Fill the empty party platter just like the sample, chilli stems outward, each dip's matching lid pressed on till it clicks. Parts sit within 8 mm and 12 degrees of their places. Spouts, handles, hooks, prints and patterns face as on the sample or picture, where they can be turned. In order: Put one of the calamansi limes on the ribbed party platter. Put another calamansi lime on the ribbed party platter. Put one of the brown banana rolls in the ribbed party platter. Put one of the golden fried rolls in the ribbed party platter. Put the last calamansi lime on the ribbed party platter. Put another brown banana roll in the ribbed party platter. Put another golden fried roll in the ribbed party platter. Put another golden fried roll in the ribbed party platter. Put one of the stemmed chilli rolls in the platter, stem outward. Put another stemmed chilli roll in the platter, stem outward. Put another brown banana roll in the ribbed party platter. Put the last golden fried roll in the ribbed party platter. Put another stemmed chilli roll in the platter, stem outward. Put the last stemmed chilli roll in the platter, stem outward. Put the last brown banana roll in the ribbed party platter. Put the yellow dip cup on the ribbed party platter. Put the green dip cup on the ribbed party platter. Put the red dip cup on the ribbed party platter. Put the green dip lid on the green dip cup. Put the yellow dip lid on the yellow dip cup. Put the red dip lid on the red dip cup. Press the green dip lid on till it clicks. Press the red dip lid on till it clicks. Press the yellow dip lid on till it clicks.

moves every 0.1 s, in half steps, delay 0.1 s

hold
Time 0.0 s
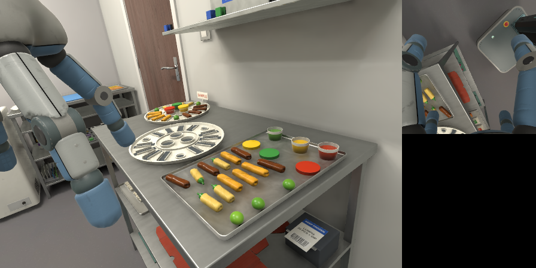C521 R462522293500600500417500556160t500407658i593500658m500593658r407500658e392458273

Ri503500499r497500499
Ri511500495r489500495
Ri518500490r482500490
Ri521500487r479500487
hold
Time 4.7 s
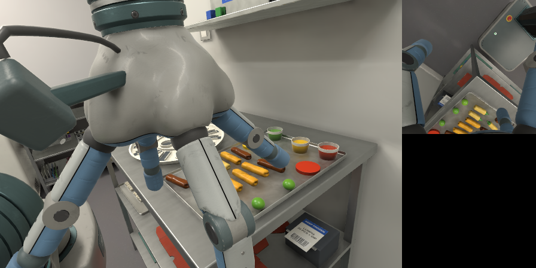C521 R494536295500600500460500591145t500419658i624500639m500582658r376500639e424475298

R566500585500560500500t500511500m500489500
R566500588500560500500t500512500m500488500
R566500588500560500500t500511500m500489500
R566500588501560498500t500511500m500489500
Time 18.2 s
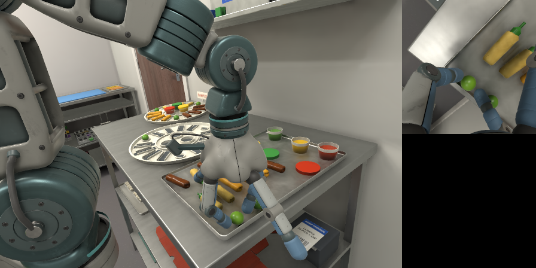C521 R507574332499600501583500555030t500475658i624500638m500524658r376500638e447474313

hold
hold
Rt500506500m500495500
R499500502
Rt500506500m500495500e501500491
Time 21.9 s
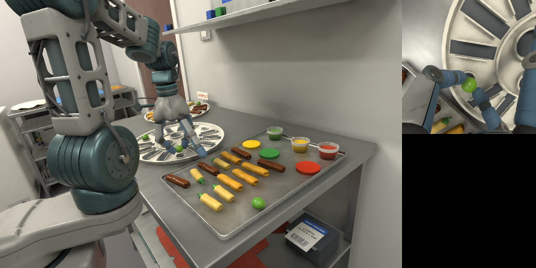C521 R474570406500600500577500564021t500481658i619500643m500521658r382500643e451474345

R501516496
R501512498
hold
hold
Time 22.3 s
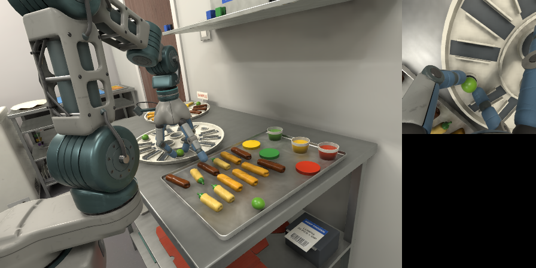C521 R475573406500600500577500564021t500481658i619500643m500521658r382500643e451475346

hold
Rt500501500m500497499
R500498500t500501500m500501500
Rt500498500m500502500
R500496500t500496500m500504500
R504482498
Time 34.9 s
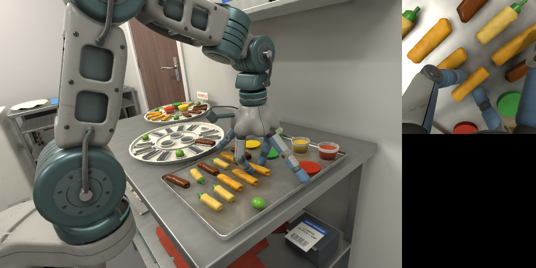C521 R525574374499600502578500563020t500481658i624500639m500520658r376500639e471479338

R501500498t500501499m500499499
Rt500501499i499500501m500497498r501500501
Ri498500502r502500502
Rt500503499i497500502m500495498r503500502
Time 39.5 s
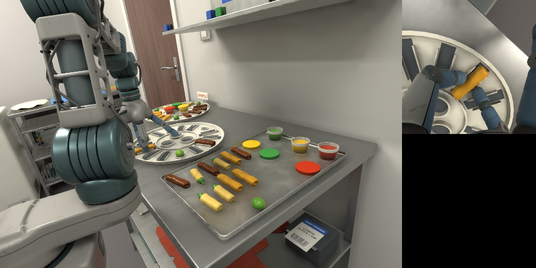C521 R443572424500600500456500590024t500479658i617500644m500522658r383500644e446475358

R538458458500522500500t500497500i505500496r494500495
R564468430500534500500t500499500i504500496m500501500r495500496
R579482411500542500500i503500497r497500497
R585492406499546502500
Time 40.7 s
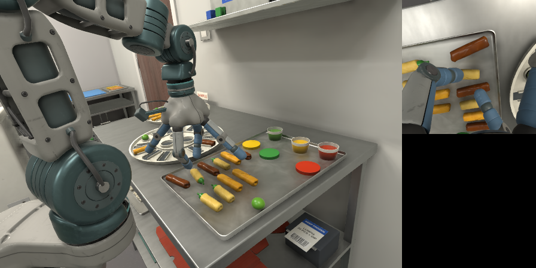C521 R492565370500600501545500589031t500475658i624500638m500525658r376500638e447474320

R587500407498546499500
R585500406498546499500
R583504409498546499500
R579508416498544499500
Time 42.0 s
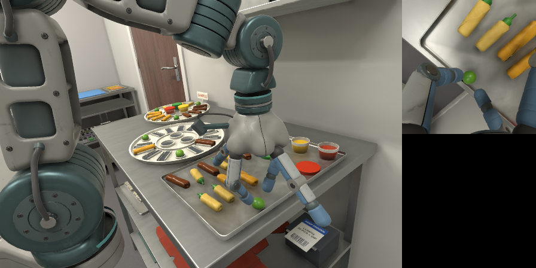C521 R519568340500600500583500555031t500475658i624500638m500525658r376500638e456475318

R499514502502500501500
R501520503
R500522500503500502500
R500518500
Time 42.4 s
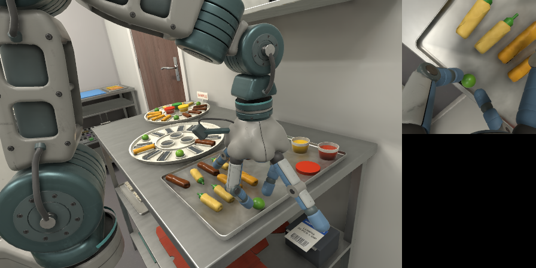C521 R519571341499600501583500555031t500475658i624500638m500525658r376500638e457475319

R501514498
R500508500
hold
hold
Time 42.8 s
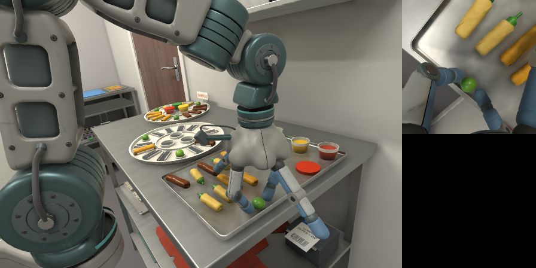C521 R519574341499600502583500555031t500475658i624500638m500525658r376500638e459475319

hold
R501500498t500505500m500494500
hold
Rt500505500m500494500
Rt500505500m500494499
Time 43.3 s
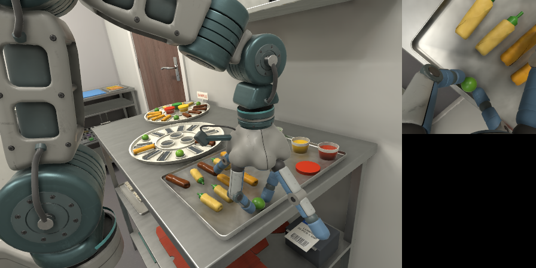C521 R519574340499600502583500555023t500479658i624500638m500521658r376500638e459475319

Rt500503499i499500501m500495498
Ri496500504m500495497r503500502
Rt500502498i494500505r504500503
Rr505500504
Rr505500504
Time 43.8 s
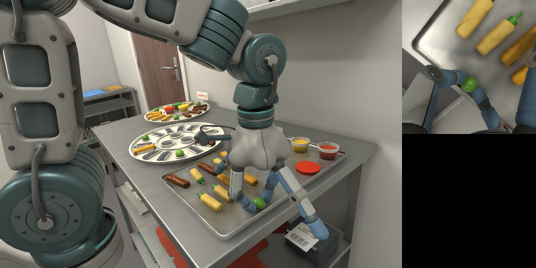C521 R519574340499600502583500555021t500480658i620500642m500520658r379500641e459475319

R500496500i496500503
R499478504502502501500i496500503r504500503
R497460515500504500500r504500503
R491458549500510500500
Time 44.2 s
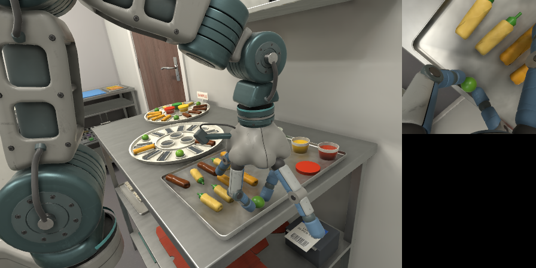C521 R519571341498600502584500555021t500479657i615500645m500520657r384500644e457475319

R485466584500518500500e493498522
R479480602500524500500
R477490605500524500500
R478496608500524500500
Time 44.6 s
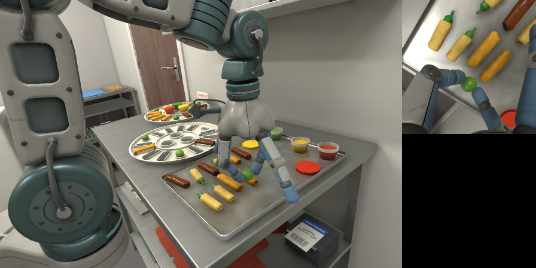C521 R515565358499600502591500542021t500479657i614500646m500520657r386500646e457475325

R478500608500524500500
R478500608500524500500
R478500608500524500500
R478500608500524500500
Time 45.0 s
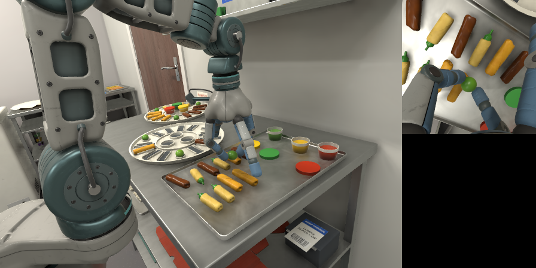C521 R511564381500600501597500526021t500479657i614500646m500520657r386500646e459475338

R478500608500524500500
R478500608500524500500
R478500608500524500500
R479500606501524498500
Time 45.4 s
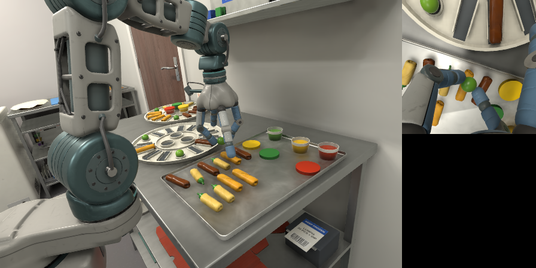C521 R506564404500600500600500508021t500479657i614500646m500520657r386500646e462477354

R478500608501524498500
R478500608500524500500
R478500608500524500500
R479500606501524498500e507528579
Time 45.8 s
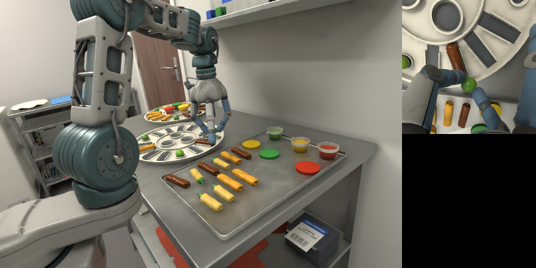C521 R502564425500600500600500492021t500479657i614500646m500520657r386500646e463480367

R479502606501524498500
R479506606500524500500
R479512602500522500500
R485522576501516498500
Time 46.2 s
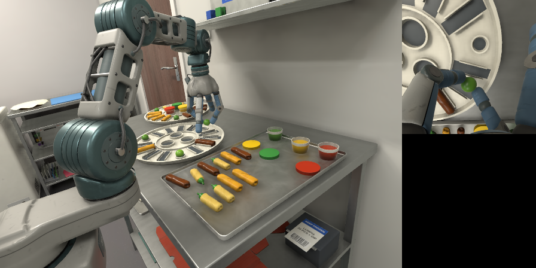C521 R497565450500600499596500472021t500479657i614500646m500520657r386500646e463490390

R491526545503512499500
R497518519m500497499
R500506507
hold
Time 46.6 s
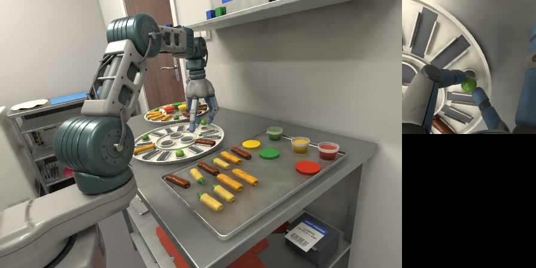C521 R495569459500600500594500465022t500479657i614500646m500520658r386500646e463493395

hold
R501510498
R500518500
R500518500
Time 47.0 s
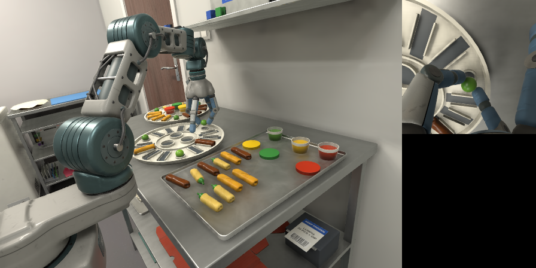C521 R495571459500600500594500465022t500480657i614500646m500520658r386500646e463493396

R500512500
hold
hold
hold
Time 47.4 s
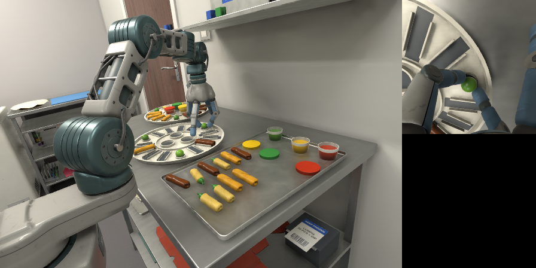C521 R495573459500600500594500465022t500480657i614500646m500520658r386500646e463493396

Rt500501499m500498499
R500498500t500501500m500501500
Rt500498500m500502500
R501494498t500497500m500503500
R502480494500498500500
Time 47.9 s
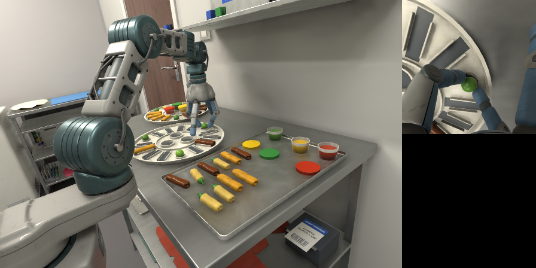C521 R495573459500600500594500465024t500479657i614500646m500522658r386500646e463493396

R506464484500494500500i502500498r498500498
R517462456500482500500i506500495r494500496
R529472428500470500500i508500494r492500494
R536484411500464500500r493500495
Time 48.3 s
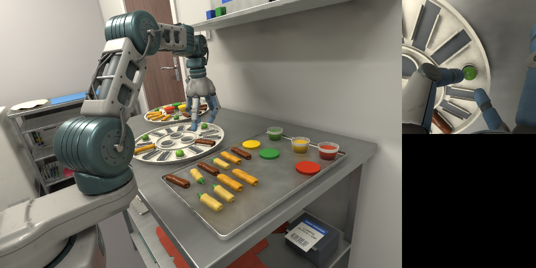C521 R497566453500600500597500474028t500476657i617500644m500524658r382500644e464489388

R537492409500464500500i505500496r496500496
R537498409498464499500
R535498408497464501500r498500498
R535498408499464502500i501500499
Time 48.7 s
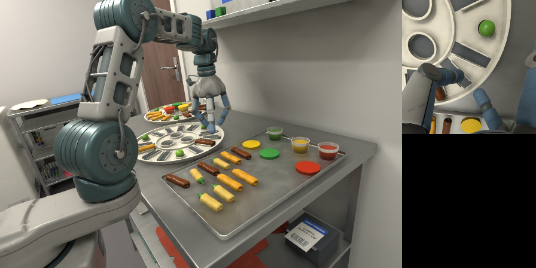C521 R504565436501600501600499497028t500476657i623500639m500524658r377500639e466484376

R537500409499462502500
R537502409500462500500
R536502411500464500500
R536506411498464499500e511496440
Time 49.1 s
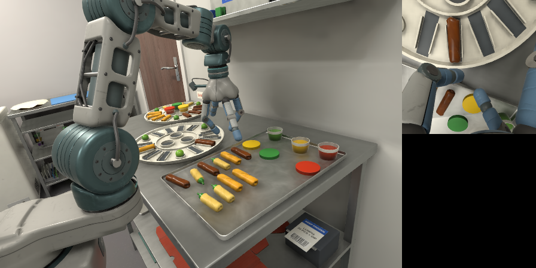C521 R513565414500600501596500528028t500476657i624500638m500524658r376500638e468480359

R535512415497466501500
R525522435499474502500
R515526460500484500500
R507520483
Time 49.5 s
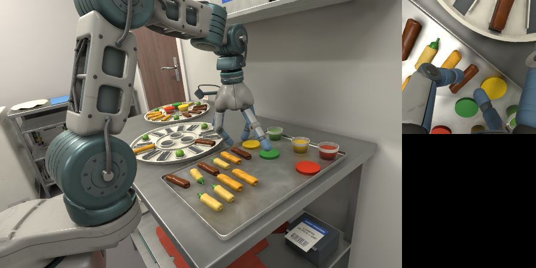C521 R519568399500600500588500548028t500476657i624500638m500524658r376500638e470480351

hold
hold
hold
R504500501
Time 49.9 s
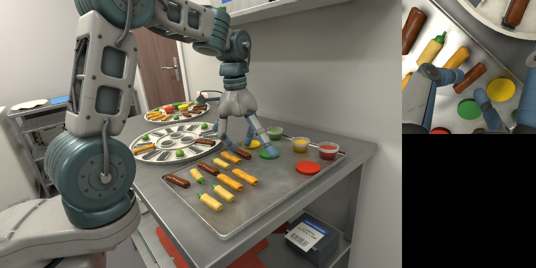C521 R520570397500600500587500550028t500476657i624500638m500524658r376500638e470480351

R508504503502500501500
R506510502503502502500
R502514501503502502500
R500512500
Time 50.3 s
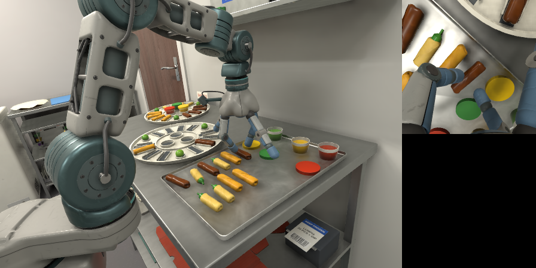C521 R521571398499600501587500549028t500476657i624500638m500524658r376500638e471481351

R500512500503500502500
R503508499
hold
R507500504
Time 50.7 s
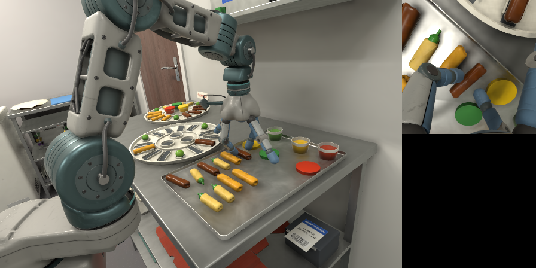C521 R521573398498600503587500549028t500476657i624500638m500524658r376500638e473481351

R510500507
R508500506
R505500503
R498502499
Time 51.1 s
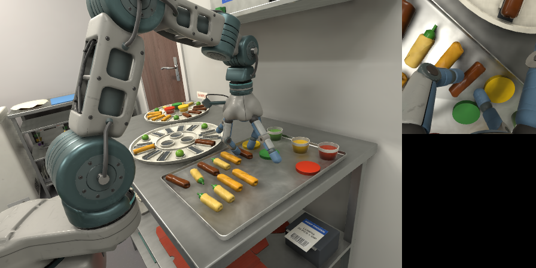C521 R523573399498600503587500549028t500476657i624500638m500524658r376500638e474482352

R495504497
R495504497
R497504498
hold
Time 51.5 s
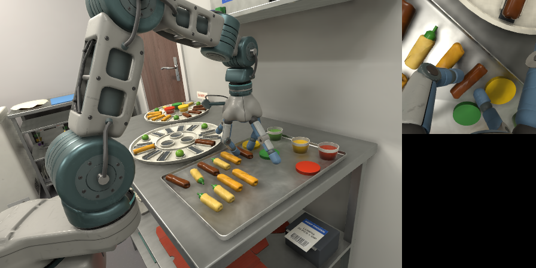C521 R522574398498600503587500549028t500476657i624500638m500524658r376500638e473482352

R499502502
hold
hold
R501500498t500505500m500494499
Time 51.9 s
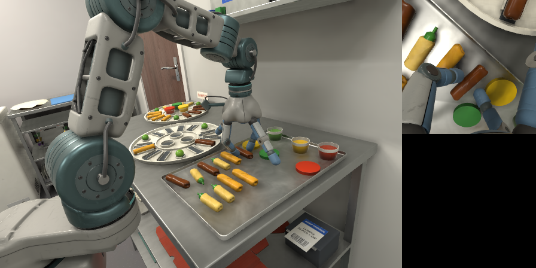C521 R522574398498600503587500549028t500476657i624500638m500524658r376500638e473482352

hold
R501500498m500494500
Rt500505500m500495500
Rt500505500m500495500
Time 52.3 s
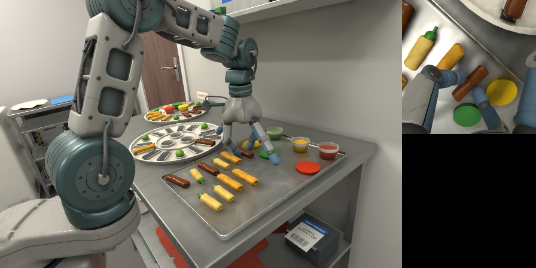C521 R522574398498600503587500549019t500481657i624500638m500518658r376500638e473482352

Rt500501499m500497498
Ri498500501r502500502
Ri497500502r503500502
Rt500502499i497500503m500497499r503500503
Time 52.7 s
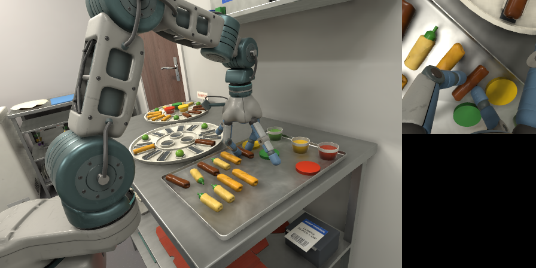C521 R522574398498600503587500549017t500481657i623500639m500517657r377500639e473482352

Ri496500503r503500502
R500496500i496500503r504500503
R500490500
R494476501
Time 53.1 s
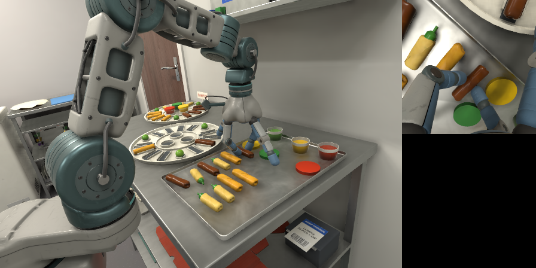C521 R522574398498600503587500549017t500482657i618500643m500518658r382500643e473482351

R487462505
R456456519498498499500
R423464532497496498500
R403478541497494498500
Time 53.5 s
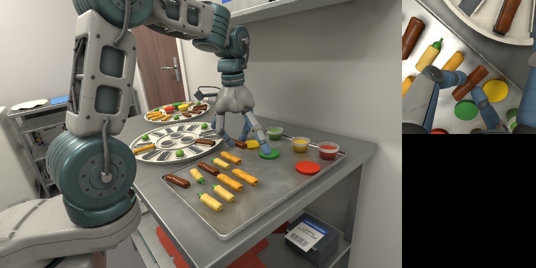C521 R516567401499600503587500550017t500482657i617500643m500518658r382500643e469480350

R399492543497494498500
R399504543496496499500
R404512542496496499500
R429520530
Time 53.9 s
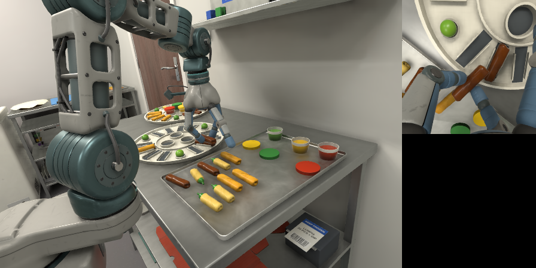C521 R492566411501600500585500553017t500482657i617500643m500518658r382500643e457476352

R457526517500498500500
R481520507
hold
R500500500
